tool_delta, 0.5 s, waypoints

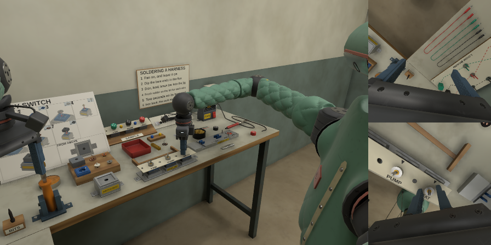R -5 479 898, 0 100 0, 12 0 99, 31. L -329 273 374, 0 100 0, -31 0 -95, 110. Base. Camera 535, 0 37 93, 100 1 0

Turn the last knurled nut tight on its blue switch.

R501499500500500449469 L500500500 B500501500
